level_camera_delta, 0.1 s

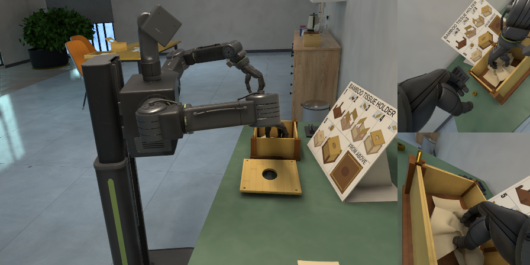R 271 548 1245, 0 100 0, 90 0 44, 32, tips 13 18 105, 17 62 105, 3 62 105, -10 62 102, -23 64 91. L 218 387 1423, 0 100 -1, -93 0 36, 20, tips 12 -23 104, 18 -55 106, 3 -56 106, -11 -56 102, -23 -58 92. Base. Camera 592, -2 37 93, 100 6 0

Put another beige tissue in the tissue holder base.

R500443497500500500506t500496500i500503500m500503500r500503500l500503500 L500500500500500500500t500500501i500500500m500500500l500500500 B500500500
